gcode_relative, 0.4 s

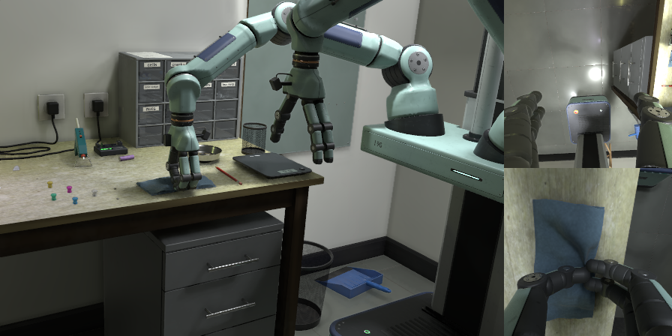R 739 -346 5, 0 3 -100, 0 100 3, 0, tips 0 -8 159, 15 6 161, -15 4 160. L 605 -21 200, 0 0 -100, 0 -100 0, 152, tips 0 92 177, 15 -91 178, -15 -91 178. Camera 1405 999 532, -53 -80 -29, -84 54 6

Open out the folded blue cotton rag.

T1 G91 G1 X-0.8 Y-2.4 Z11.5 A-0.3 B-0.1 C0.0 S0.0
T1 M100 (thumb) 0.0 1.8 -1.4
T1 M100 (index) 0.0 -1.2 -0.9
T1 M100 (middle) 0.0 -1.1 -0.9
